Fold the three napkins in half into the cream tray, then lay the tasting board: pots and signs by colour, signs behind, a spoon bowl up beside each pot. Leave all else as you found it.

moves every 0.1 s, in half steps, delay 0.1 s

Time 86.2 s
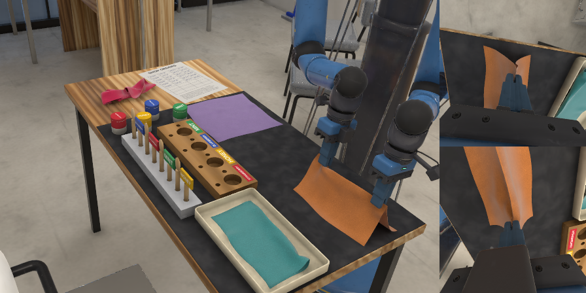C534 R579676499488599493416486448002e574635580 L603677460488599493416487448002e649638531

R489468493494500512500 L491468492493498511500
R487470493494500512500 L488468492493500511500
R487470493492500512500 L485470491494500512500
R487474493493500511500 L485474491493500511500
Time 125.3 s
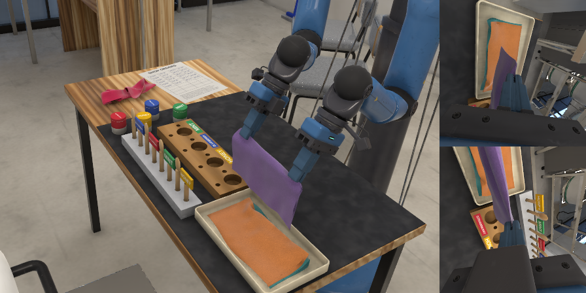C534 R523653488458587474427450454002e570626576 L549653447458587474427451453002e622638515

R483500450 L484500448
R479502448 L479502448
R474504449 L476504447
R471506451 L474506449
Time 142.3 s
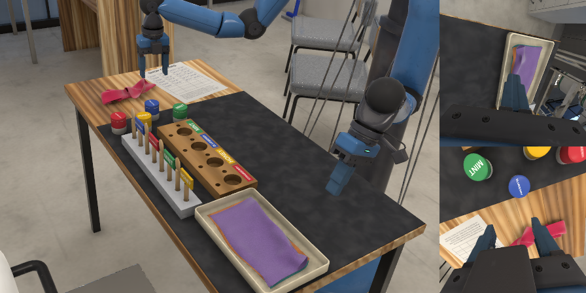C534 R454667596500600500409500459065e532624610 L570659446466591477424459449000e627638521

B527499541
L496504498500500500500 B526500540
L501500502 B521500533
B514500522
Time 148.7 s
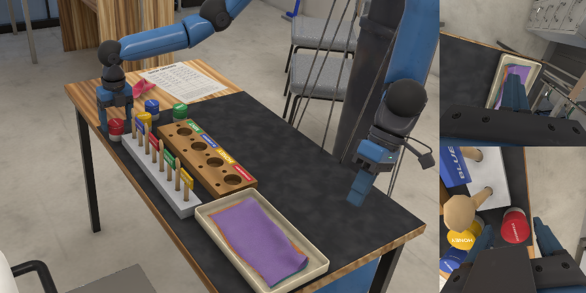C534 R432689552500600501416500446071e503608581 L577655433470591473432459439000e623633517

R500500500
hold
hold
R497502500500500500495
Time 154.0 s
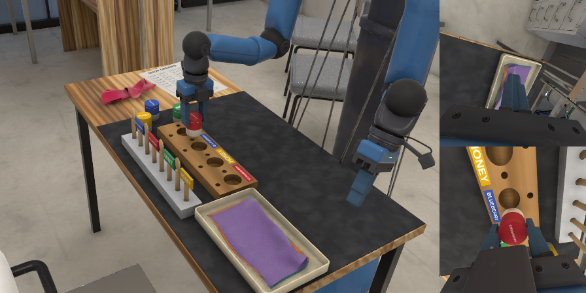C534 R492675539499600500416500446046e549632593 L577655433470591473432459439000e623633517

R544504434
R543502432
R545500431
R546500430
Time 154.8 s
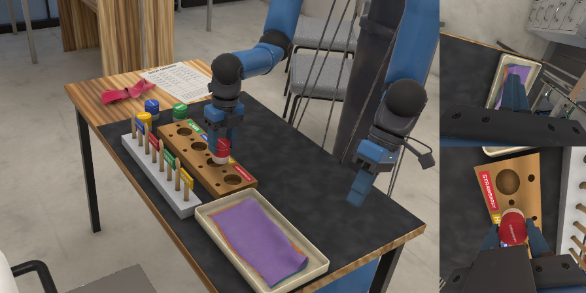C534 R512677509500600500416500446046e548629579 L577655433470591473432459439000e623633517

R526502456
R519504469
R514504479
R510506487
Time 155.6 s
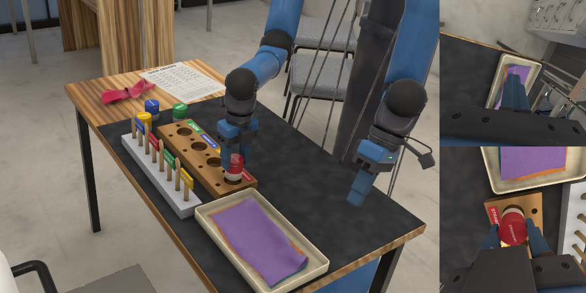C534 R519680496500600500416500447046e548626571 L577655433470591473432459439000e623633517

R501502502
hold
R500500500
hold
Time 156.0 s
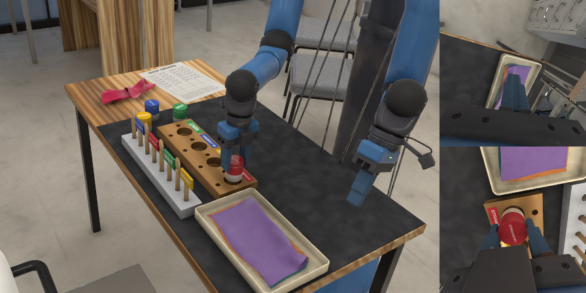C534 R519681496500600500416500446046e549626571 L577655433470591473432459439000e623633517

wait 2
R500500500
R498504501
R497506500
R500508500
R502508499
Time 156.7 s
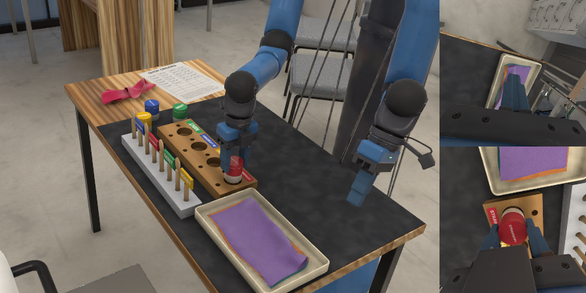C534 R519682496500600500416500446046e548626571 L577655433470591473432459439000e623633517

R501510502
R500508500
R500508500
R500508500
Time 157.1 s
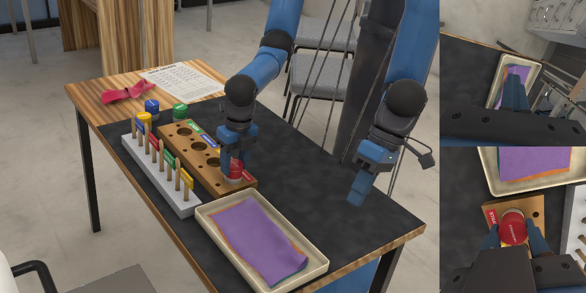C534 R519684496500600500416500446046e548626571 L577655433470591473432459439000e623633517

R500508500
R500508500
R500508500
R500510500
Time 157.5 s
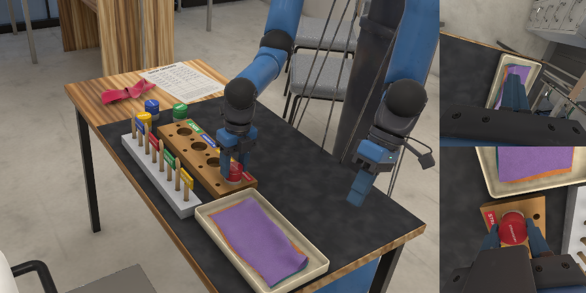C534 R519686496500600500416500446046e548626571 L577655433470591473432459439000e623633517

R501508502
R501504502
hold
hold
R500502500500500500514
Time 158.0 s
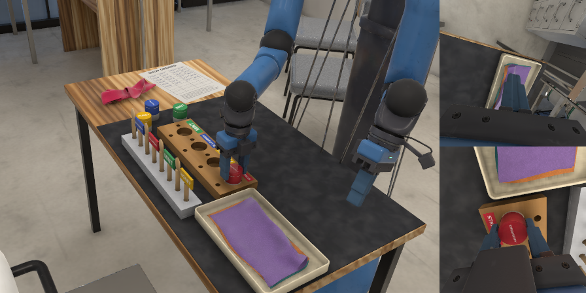C534 R519687496500600500416500446046e548626571 L577655433470591473432459439000e623633517

hold
hold
hold
hold
hold
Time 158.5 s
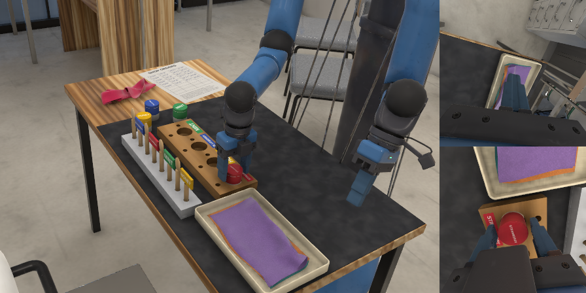C534 R519688496500600500416500446060e548626571 L577655433470591473432459439000e623633517

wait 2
R500496500
R500492500
R500486500
R501480502
R500474500
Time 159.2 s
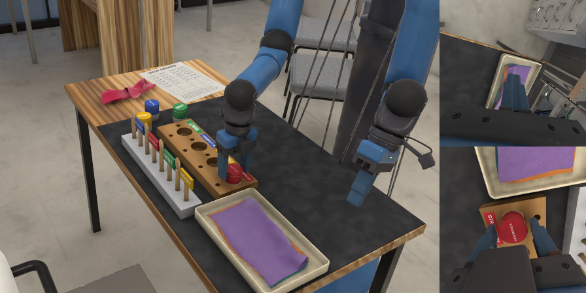C534 R519686496500600500416500446060e548626571 L577655433470591473432459439000e623633517

R498472501500500500505
R489470512
R477472523502500499507
R467480532
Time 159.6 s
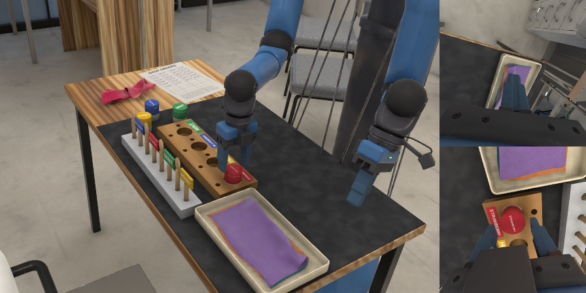C534 R518680497500600500416499446060e548626572 L577655433470591473432459439000e623633517

R458490541
R450496550
R444498555
R441500560
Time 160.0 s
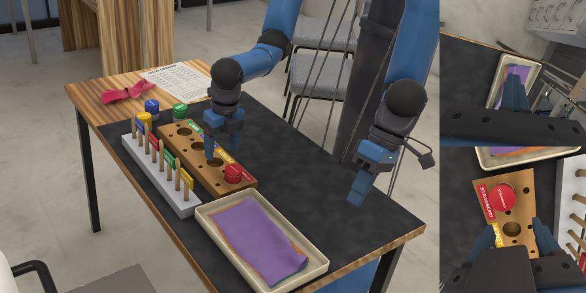C534 R509677506500600500416500446067e546627576 L577655433470591473432459439000e623633517

R434502565
R430500569
R429500572
R428502573
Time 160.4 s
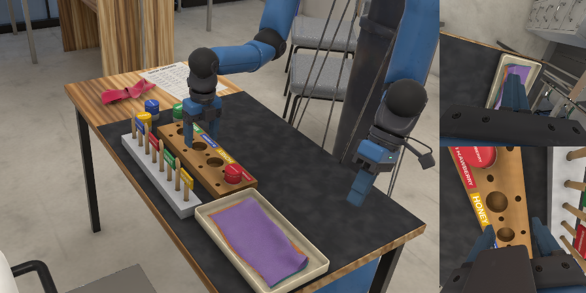C534 R494677520500600500416500446067e544629582 L577655433470591473432459439000e623633517

R425500573
R425500573
R426500571
R430502569
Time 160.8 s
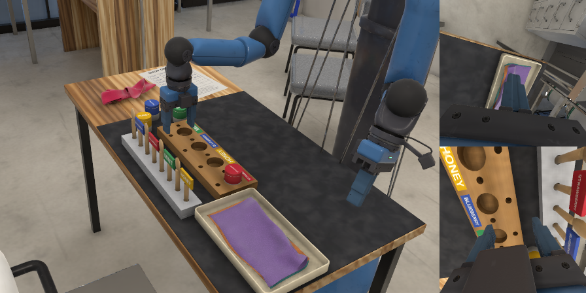C534 R478677537501600500416500446067e539629586 L577655433470591473432459439000e623633517

R434502565
R439500559
R446502554
R454502545
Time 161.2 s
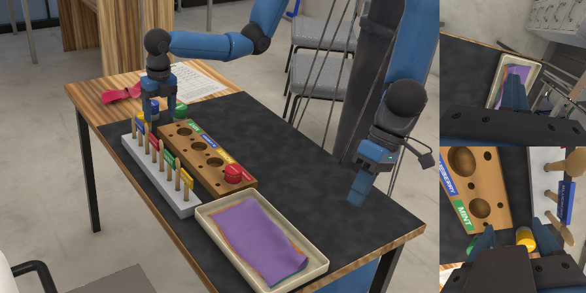C534 R463678551501600500416500446067e533627589 L577655433470591473432459439000e623633517

R462504538
R469508532
R474512526
R481512518
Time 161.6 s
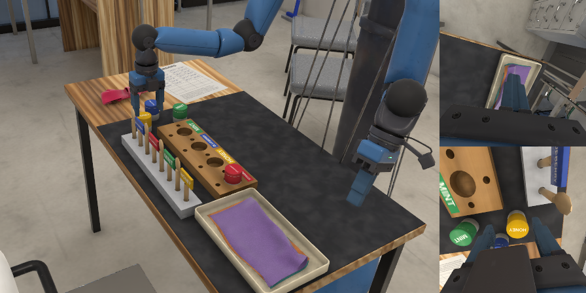C534 R454679560500600500416500446067e528626590 L577655433470591473432459439000e623633517

R489512512
R493508508
R495504504
hold
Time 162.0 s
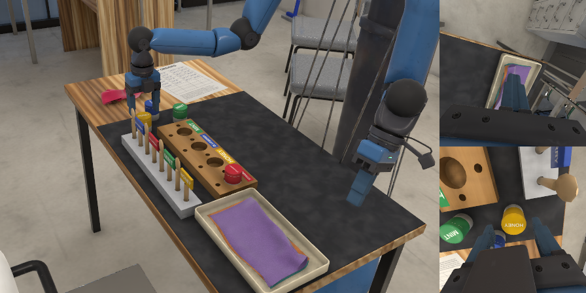C534 R451682563500600500416500446067e526625591 L577655433470591473432459439000e623633517

hold
hold
R500502500
R500506500
R500510500
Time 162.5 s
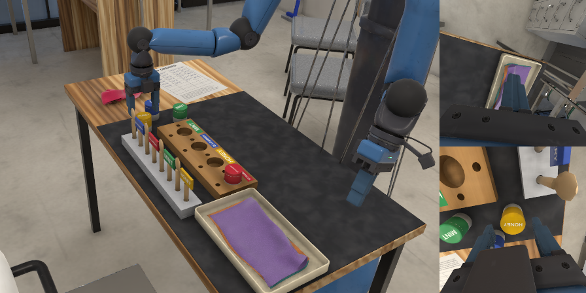C534 R451682563500600500416500446067e526625591 L577655433470591473432459439000e623633517

R500516500
R501520502498502501500
R501520502
R500520500500500500500
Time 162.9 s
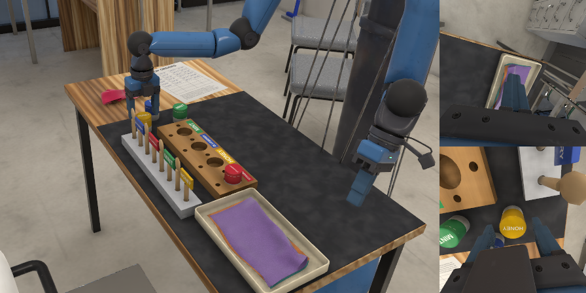C534 R451686563500600500415500447067e526625591 L577655433470591473432459439000e623633517

R499518498
R500512500
R500506500
hold
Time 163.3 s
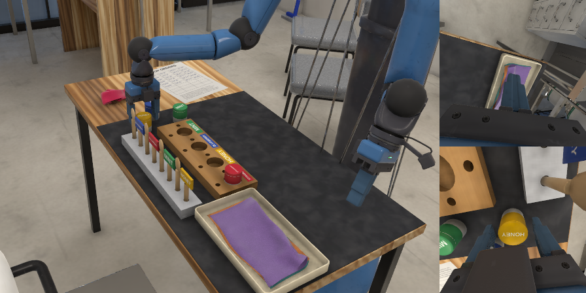C534 R451690563500600500415500447067e525625591 L577655433470591473432459439000e623633517

R500500500
hold
hold
R500500500500500500495
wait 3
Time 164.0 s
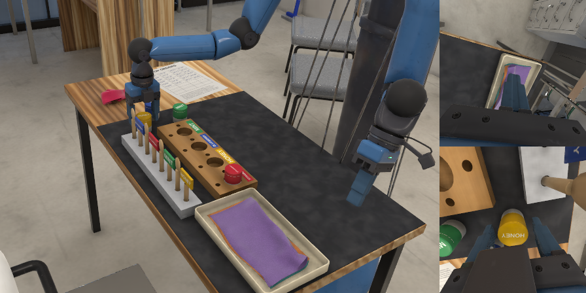C534 R451690563500600500415500447067e525625591 L577655433470591473432459439000e623633517

hold
R501500502500500500495
hold
R500498500500500500495
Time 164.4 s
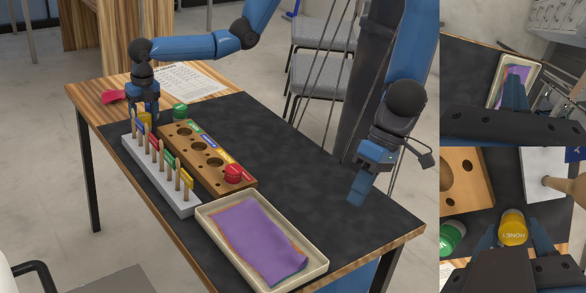C534 R451690563500600500415500447057e526625591 L577655433470591473432459439000e623633517

hold
R500500500500500500495
hold
R500500500500500500495
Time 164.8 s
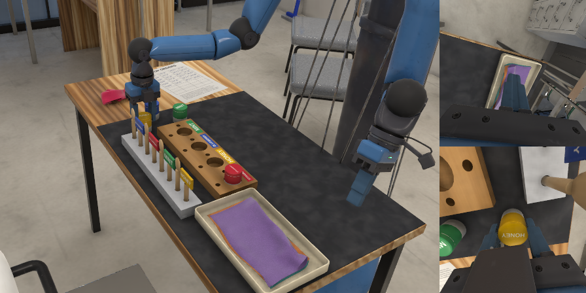C534 R451690563500600500415500447047e525625591 L577655433470591473432459439000e623633517

hold
R500500500500500500495
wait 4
R500496500
R500492500
R500484500
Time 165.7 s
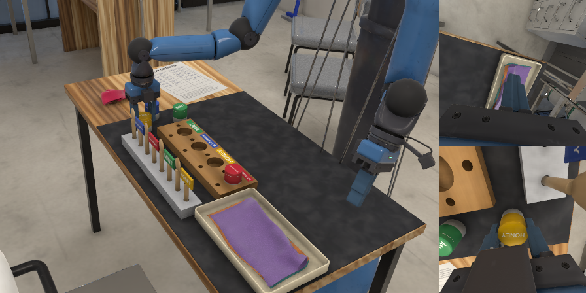C534 R451690563500600500415500447046e525625591 L577655433470591473432459439000e623633517

R503478500
R503474500
R504472499
R516472495
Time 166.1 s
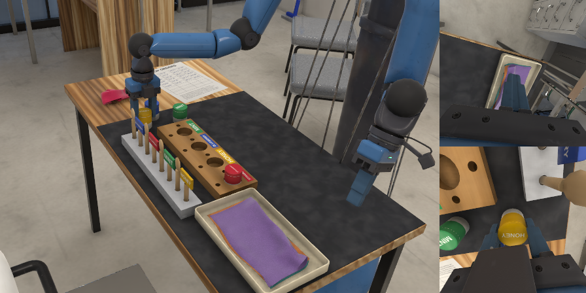C534 R451686563500600500415500447046e526625591 L577655433470591473432459439000e623633517

R533476489
R552480482
R563484473
R562492469
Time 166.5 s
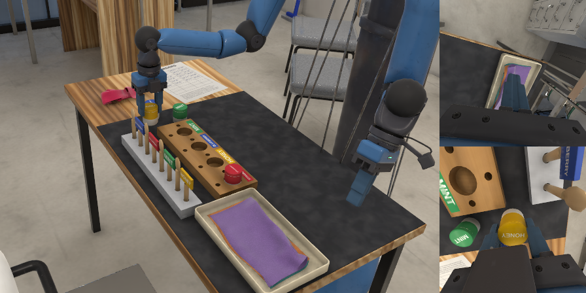C534 R458680561499600500415499447046e532627592 L577655433470591473432460439000e623633517

R557496465
R554498459
R553500455
R557500452
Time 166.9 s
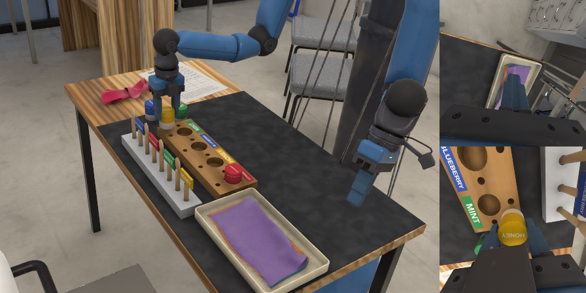C534 R471679553499600500415500447046e540630592 L577655433470591473432459439000e623633517

R559500448
R559500448
R557498447
R556500445
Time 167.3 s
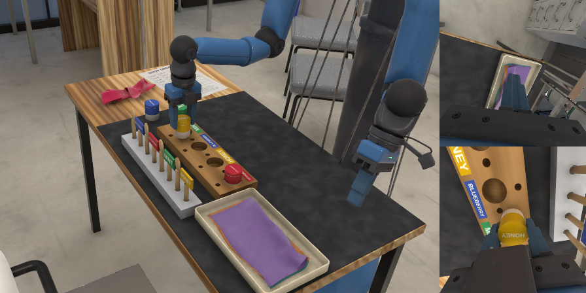C534 R484679542499600500415500447046e546631591 L577655433470591473432459439000e623633517

R553500445
R549500449
R545498451
R541498455
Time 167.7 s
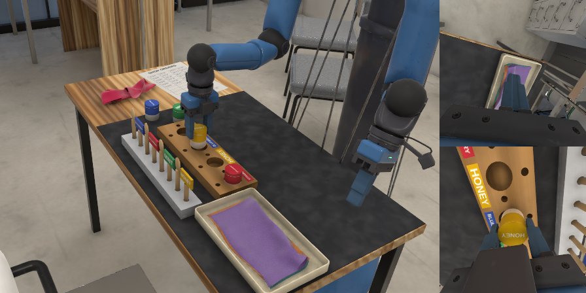C534 R496680530500600500415500447046e548631589 L577655433470591473432459439000e623633517

R536500459
R530500464
R523498468
R517502476
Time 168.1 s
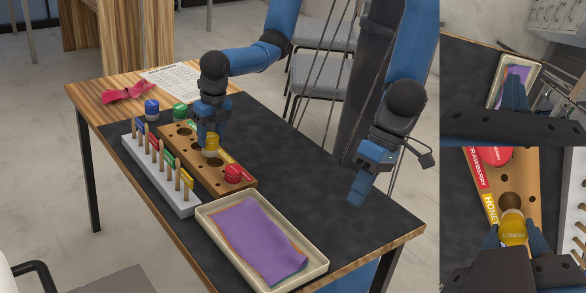C534 R504680520500600500415500447046e549630586 L577655433470591473432459439000e623633517

R512506483
R508504488
R505504491
R503504495
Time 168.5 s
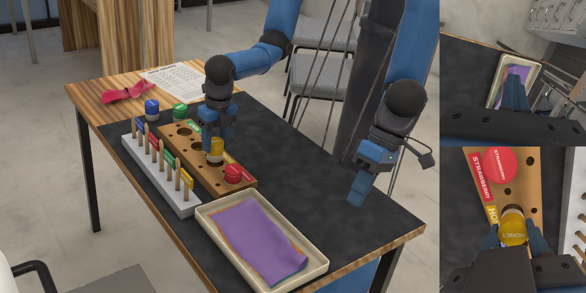C534 R507681516500600500415500447046e549630584 L577655433470591473432459439000e623633517

hold
hold
hold
R500502500
R500504500
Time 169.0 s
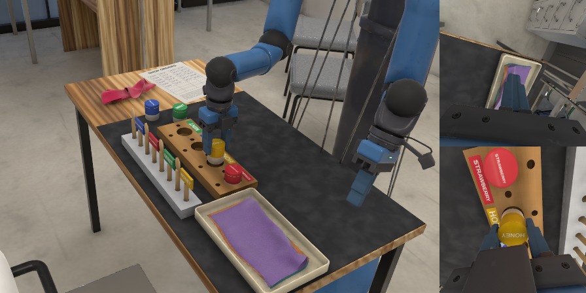C534 R507681515500600500415500447046e549630583 L577655433470591473432459439000e623633517

R500506500
R500508500
R500508500
R500508500
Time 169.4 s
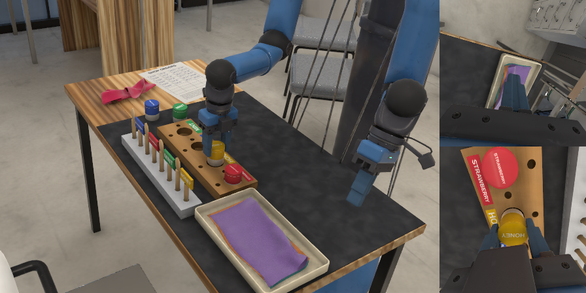C534 R507683515500600500415500447046e549630583 L577655433470591473432459439000e623633517

R500508500
R500510500
R500510500
R500508500
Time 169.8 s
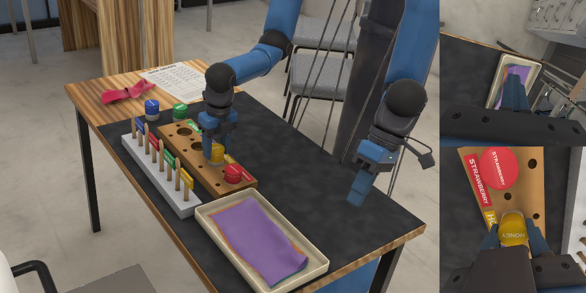C534 R507685515500600500415500447046e549630583 L577655433470591473432459439000e623633517

R501508502
R501508502
R500508500
R500508500
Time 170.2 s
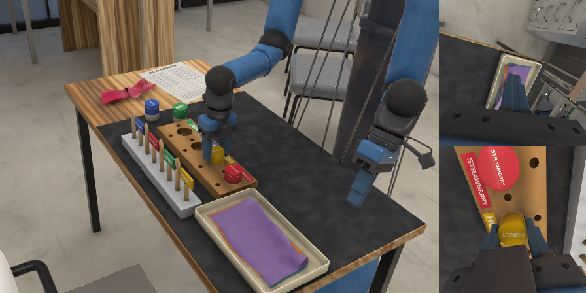C534 R507688515500600500415500447046e549630584 L577655433470591473432459439000e623633517

hold
hold
R500502500500500500514
hold
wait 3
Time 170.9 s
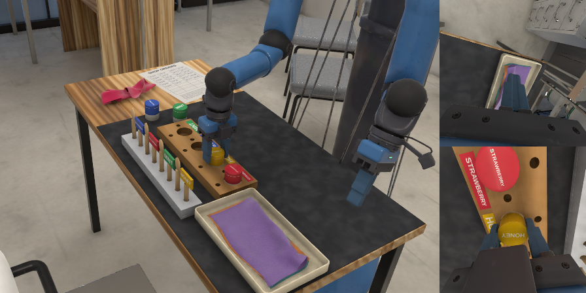C534 R507688515500600500415500447047e549630583 L578655433470591473432459439000e623633517

hold
hold
hold
R500496500
R500492500
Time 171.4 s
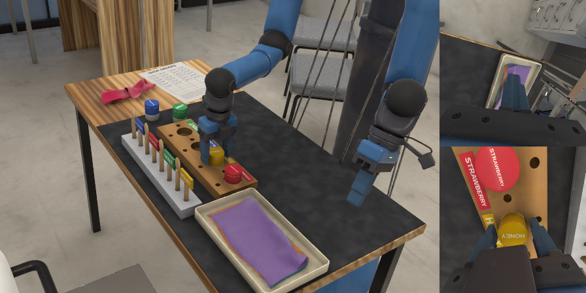C534 R507689515500600500415500447060e549630584 L577655433470591473432459439000e623633517

R500486500
R500482500
R500478500
R500472503500500500504
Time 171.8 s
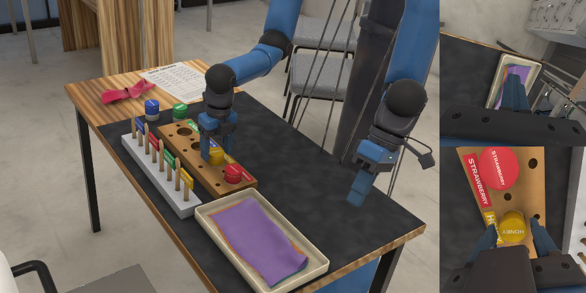C534 R507685515500600500415500447060e549630584 L577655433470591473432459439000e623633517

R497470505
R492472512502500499507
R480476526
R470480539
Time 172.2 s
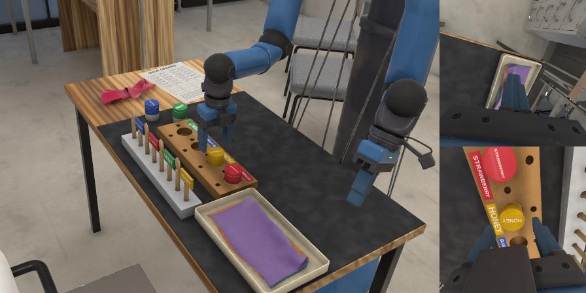C534 R506679517500600500415500447067e549630584 L578655433470591473432459439000e623633517

R465490549
R460498555
R453500560
R450500565
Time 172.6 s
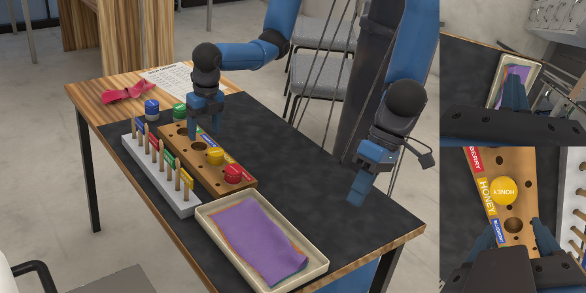C534 R497677528500600500415500447067e548631588 L577655433470591473432459439000e623633517

R446502571
R443500576
R440500579
R438500580
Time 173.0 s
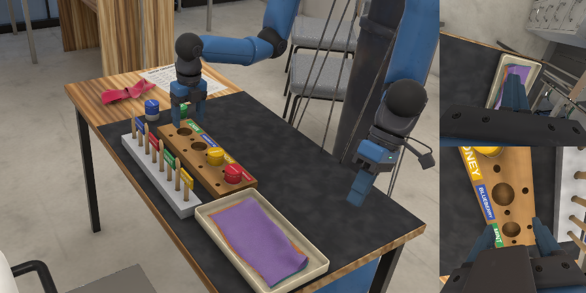C534 R485677545501600500415501447067e547631592 L577655433470591473432459439000e623633517

R438502580
R440502579
R443500573
R448502570
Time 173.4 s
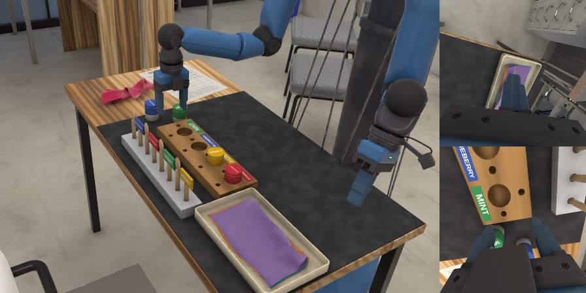C534 R471678562501600500415500447067e543631595 L577655433470591473432459439000e623633517

R451502564
R455502556
R462502548
R468504541
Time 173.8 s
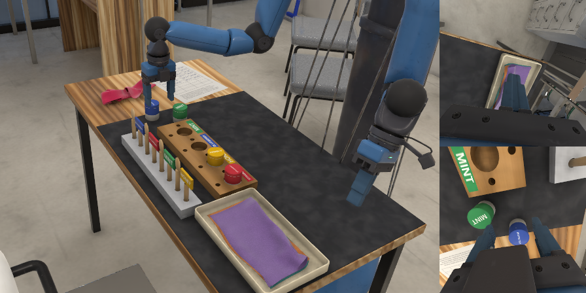C534 R461678576501600500415500447067e537630597 L577655433470591473432459439000e623633517

R477510532
R482512525
R487512518
R492510512
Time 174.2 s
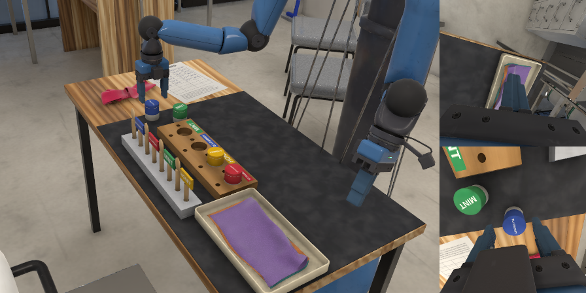C534 R456681583500600500415500447067e534629598 L577655433470591473432459439000e623633517

R495508507
R497504505
hold
hold
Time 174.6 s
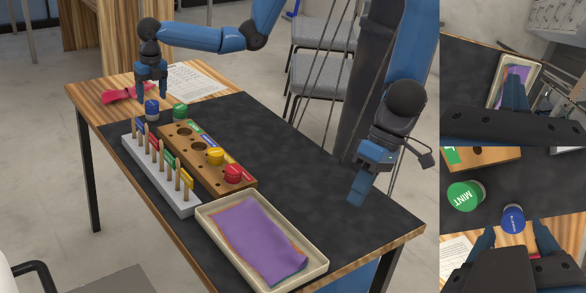C534 R454682584500600500415500447067e533628599 L577655433470591473432459439000e623633517

hold
R500502500
R500506500
R502512499
R502516499
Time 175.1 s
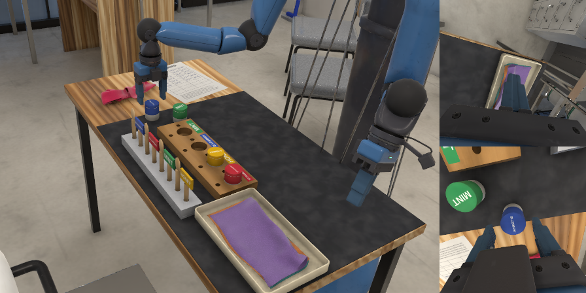C534 R454683584500600500415500447067e533628599 L577655433470591473432459439000e623633517

R500520500
R500520500498500501500
R499520498
R500518500
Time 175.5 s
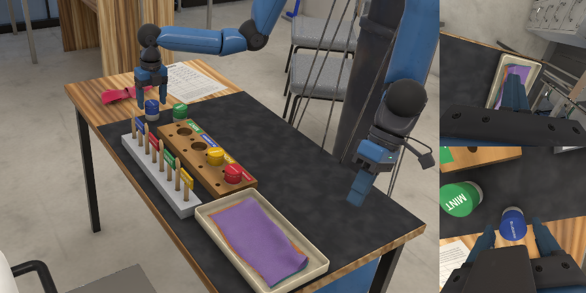C534 R454688584500600500415500447067e533629599 L577655433470591473432459439000e623633517

R500512500
R502508499
hold
R500500500
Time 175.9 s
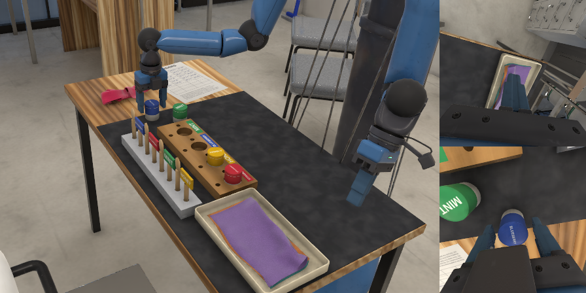C534 R455690584500600500415500447067e533629599 L577655433470591473432459439000e623633517

hold
hold
R500500500500500500495
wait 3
R500498500500500500495
hold
